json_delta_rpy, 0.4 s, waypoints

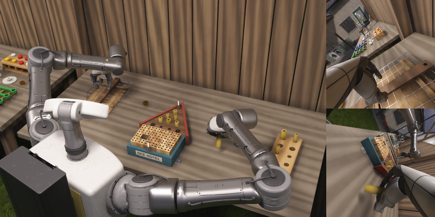R 619 -188 77, 48 14 -86, -26 97 1, 8, tips 17 34 122, 19 67 123, 7 48 68, -11 46 60. L 614 483 70, 0 0 -100, 33 -94 0, 25, tips 14 -22 134, 17 -79 136, 6 -47 80, -11 -44 71. Base. Camera -511 -834 1188, 62 51 -60, 61 -79 -4

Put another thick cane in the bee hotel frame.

{"right": {"position": {"x": 12.9, "y": -1.6, "z": 5.1}, "rotation": {"roll": 4.6, "pitch": -17.0, "yaw": -1.4}, "grip": 0.00, "thumb": {"thumb_x": 0.0, "thumb_y": 12.1, "thumb_z": -3.9}, "index": {"index_x": 0.9, "index_y": -11.1, "index_z": -5.0}, "middle": {"middle_x": 0.0, "middle_y": 0.1, "middle_z": 0.7}, "ring": {"ring_x": 0.0, "ring_y": -0.8, "ring_z": 0.6}}, "left": {"position": {"x": 0.1, "y": 0.2, "z": -0.1}, "grip": 0.25, "thumb": {"thumb_x": -0.1, "thumb_y": -0.3, "thumb_z": 0.7}, "index": {"index_x": -0.2, "index_y": -0.2, "index_z": 0.0}, "middle": {"middle_x": -0.1, "middle_y": 0.0, "middle_z": 0.1}, "ring": {"ring_x": 0.0, "ring_y": -0.1, "ring_z": 0.0}}}
